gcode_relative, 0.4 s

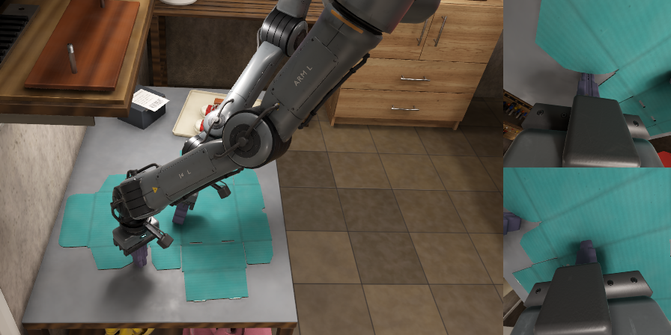R 361 52 18, 25 12 -96, -10 -98 -15, 0. L 446 184 13, 0 0 -100, -74 -67 0, 0. Base. Camera 292 925 964, -9 -75 -66, -100 5 8

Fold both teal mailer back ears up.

T1 G91 G1 X-0.1 Y0.1 Z0.0 A-0.2 B-0.1 C-1.5 S0.0
T2 G91 G1 X4.1 Y-3.4 Z-1.0 A0.1 B-0.2 C-1.6 S5.0
